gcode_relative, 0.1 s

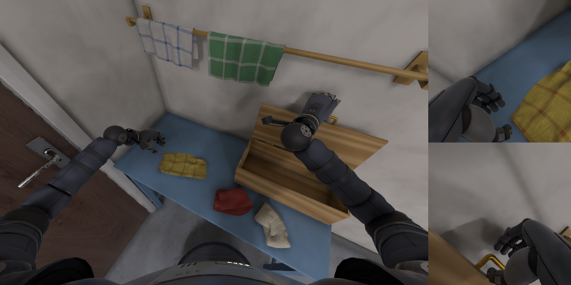R 557 -355 347, 46 -63 -63, 60 -30 74, 30, tips 15 23 125, 21 68 125, 4 68 125, -13 68 122, -28 70 109. L 575 261 103, 0 -10 -99, -89 45 -5, 30, tips 15 -24 124, 21 -69 125, 4 -69 125, -13 -70 122, -28 -71 109. Base. Head 0 52. Camera 125 0 720, 61 0 -79, 0 -100 0

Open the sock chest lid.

T1 G91 G1 X-2.9 Y5.2 Z5.8 A0.0 B0.0 C0.0 S34.0
